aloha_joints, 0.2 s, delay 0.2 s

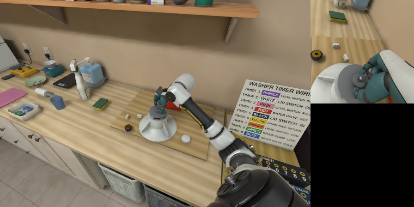R joints 15 46 112 47 -81 25, 492 -376 1049, 2 19 -98, 100 -8 0, 19, tips 15 22 124, 15 70 126, 6 43 74, -10 40 66, -21 39 60. Torso joints 424. Base. Head -35 40. Camera 63 -54 1537, 62 -44 -65, -57 -82 0
[0.263, 0.798, 1.956, 0.826, -1.416, 0.435, 0.20, 0.015, 0.022, 0.124, 0.015, 0.070, 0.126, 0.006, 0.043, 0.074, -0.010, 0.040, 0.066, -0.021, 0.039, 0.060, 0.424, 0.000, 0.000, 0.000, -0.611, 0.697]

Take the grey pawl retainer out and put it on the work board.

[0.264, 0.794, 1.955, 0.822, -1.417, 0.434, 0.01, 0.015, 0.029, 0.124, 0.016, 0.062, 0.125, 0.006, 0.043, 0.074, -0.010, 0.040, 0.065, -0.021, 0.040, 0.060, 0.424, 0.000, 0.000, 0.000, -0.611, 0.697]
